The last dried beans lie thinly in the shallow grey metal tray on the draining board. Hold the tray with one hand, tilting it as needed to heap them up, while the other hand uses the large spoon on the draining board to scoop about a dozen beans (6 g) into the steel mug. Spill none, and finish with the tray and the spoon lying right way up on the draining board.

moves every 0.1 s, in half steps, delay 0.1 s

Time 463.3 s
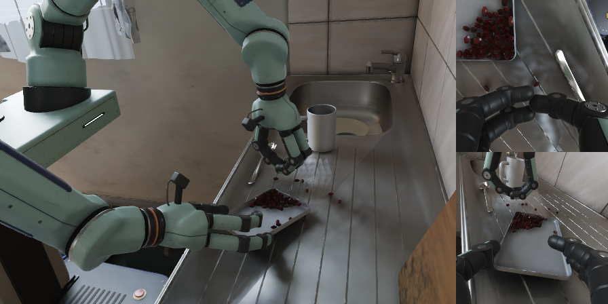C528 R489613389571543555566485426086t500440677i515533677m485565677e393507327 L514614434507600501431505572000t500508659i515493660m485493660e442484465

hold
hold
hold
hold
hold
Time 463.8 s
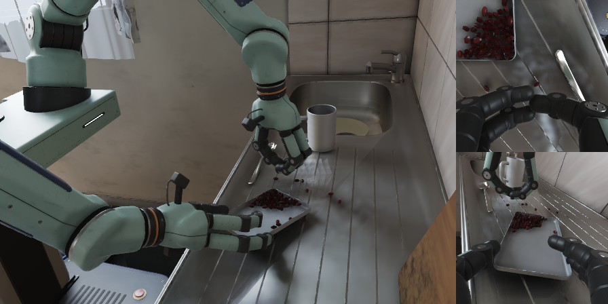C528 R489613389571543555566485426086t500440677i515533677m485565677e393507327 L514614434507600501431505572000t500508659i515493660m485493660e442484465

hold
hold
hold
hold
hold
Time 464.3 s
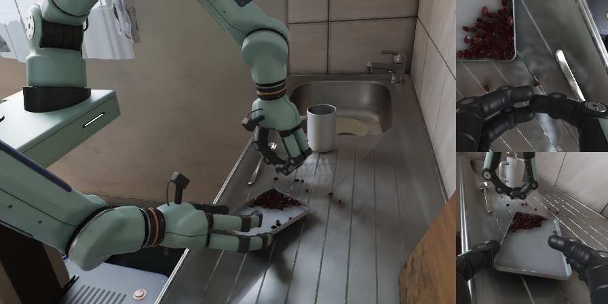C528 R489613389571543555566485426086t500440677i515533677m485565677e393507327 L514614434507600501431505572000t500508659i515493660m485493660e442484465

hold
hold
hold
hold
L495494504i500501500
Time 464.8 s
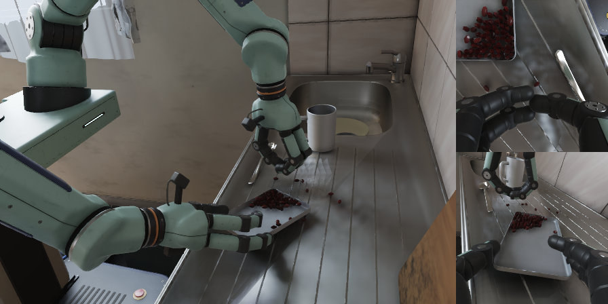C528 R489613389571543555566485426086t500440677i515533677m485565677e393507327 L514614434507600501431505572000t500508659i515493660m485493660e442484465

L491490509t500499499
L485484514502498499500t500503500i500497500m500497500
L481480520502494499500t500511501i500489500m500489500
L478482524504486498500t500515500i500487499m500487499
L476488527505480497500t500513500i500487500m500487500
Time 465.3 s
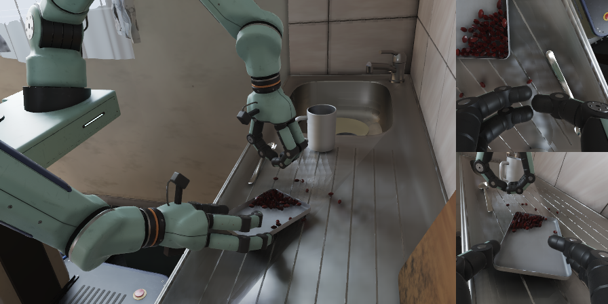C528 R489613389571543555566485426086t500440677i515533677m485565677e393507327 L511610437508600502429504570003t500514659i515488660m485488660e440480466

L475494530508474498500
L475502530508470498500
L475506530510468497500i500498500
L475506530510468497500
L478506528508472498500
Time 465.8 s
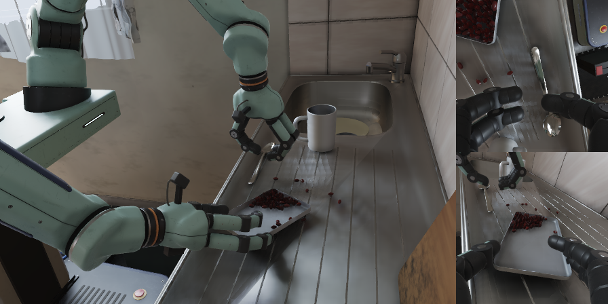C528 R489613389571543555566485426086t500440677i515533677m485565677e393507327 L505610445508599511413502550023t500524659i515478660m485478660e434477462

L483506524508476498500
L487504515506484499500
L489502510504490498500
hold
hold
